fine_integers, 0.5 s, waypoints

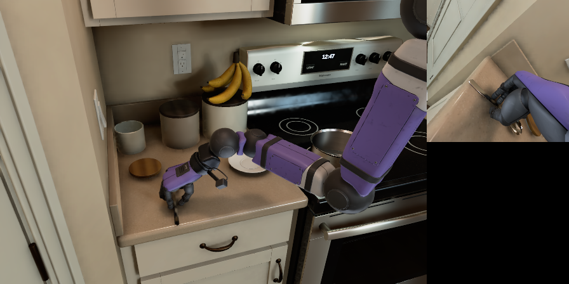R 352 -331 9, 7 -22 -97, 99 -7 9, 14, tips 14 32 123, 24 62 123, 6 60 123, -9 32 78, -18 32 70. Base. Camera 448 371 606, -25 -83 -50, -96 29 0
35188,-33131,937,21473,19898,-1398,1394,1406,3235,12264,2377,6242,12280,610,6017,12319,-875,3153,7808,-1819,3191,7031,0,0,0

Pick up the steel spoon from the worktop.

35457,-33377,880,21723,19571,-1217,409,1530,4052,12104,2285,5796,12217,609,5501,12221,-882,3146,7713,-1719,3191,7031,-9,2,1
